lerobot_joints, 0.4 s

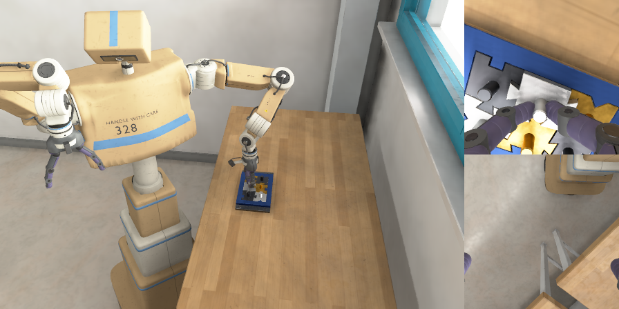R joints -25 146 60 113 -82 52 68, 304 -273 436, 0 0 -100, 0 100 0, 126, tips 0 -74 146, 0 74 147. L joints 78 66 -117 128 -60 -27 132, 222 366 43, 2 0 -100, -97 24 -2, 6, tips 0 10 145, 0 -12 146. Torso joints 630. Base. Camera 1282 -319 1186, -68 39 -62, 50 86 -1
{"right_j1.pos": -24.6, "right_j2.pos": 146.2, "right_j3.pos": 60.5, "right_j4.pos": 113.0, "right_j5.pos": -82.4, "right_j6.pos": 51.7, "right_j7.pos": 68.4, "right_grip.pos": 100, "right_thumb_x.pos": 0.0, "right_thumb_y.pos": -74.4, "right_thumb_z.pos": 146.1, "right_index_x.pos": 0.0, "right_index_y.pos": 73.6, "right_index_z.pos": 146.7, "left_j1.pos": 78.2, "left_j2.pos": 66.1, "left_j3.pos": -117.1, "left_j4.pos": 127.5, "left_j5.pos": -60.0, "left_j6.pos": -27.4, "left_j7.pos": 131.6, "left_grip.pos": 5, "left_thumb_x.pos": 0.0, "left_thumb_y.pos": 10.5, "left_thumb_z.pos": 145.3, "left_index_x.pos": 0.0, "left_index_y.pos": -12.1, "left_index_z.pos": 146.0, "t1.pos": 630.2, "forward.pos": 0.0, "left.pos": 0.0, "turn_left.pos": 0.0}

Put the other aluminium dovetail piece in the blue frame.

{"right_j1.pos": -24.6, "right_j2.pos": 146.1, "right_j3.pos": 60.5, "right_j4.pos": 113.1, "right_j5.pos": -82.4, "right_j6.pos": 51.7, "right_j7.pos": 68.4, "right_grip.pos": 100, "right_thumb_x.pos": 0.0, "right_thumb_y.pos": -74.4, "right_thumb_z.pos": 146.1, "right_index_x.pos": 0.0, "right_index_y.pos": 73.6, "right_index_z.pos": 146.8, "left_j1.pos": 76.9, "left_j2.pos": 65.8, "left_j3.pos": -117.3, "left_j4.pos": 126.6, "left_j5.pos": -58.7, "left_j6.pos": -27.9, "left_j7.pos": 130.5, "left_grip.pos": 0, "left_thumb_x.pos": 0.0, "left_thumb_y.pos": -1.3, "left_thumb_z.pos": 140.3, "left_index_x.pos": 0.0, "left_index_y.pos": 7.0, "left_index_z.pos": 137.0, "t1.pos": 630.2, "forward.pos": 0.1, "left.pos": -0.1, "turn_left.pos": 0.0}
